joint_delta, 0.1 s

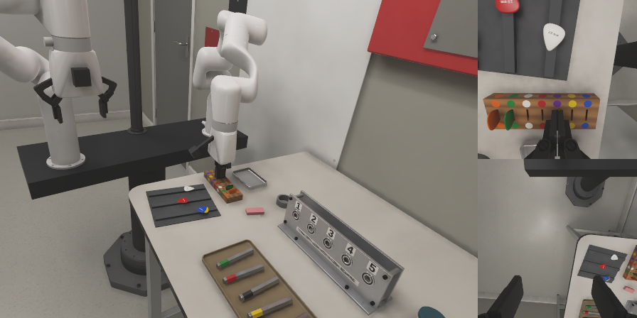R joints 77 -47 -53 122 -36 91 -146, 427 -332 253, 0 0 -100, 0 100 0, 89. L joints 15 25 20 105 -11 51 -58, 527 27 50, 0 0 -100, -99 13 0, 1. Camera 1190 -485 537, -66 59 -46, 61 78 11

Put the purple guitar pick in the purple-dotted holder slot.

R500500500500500500500460 L500500500500500500500510
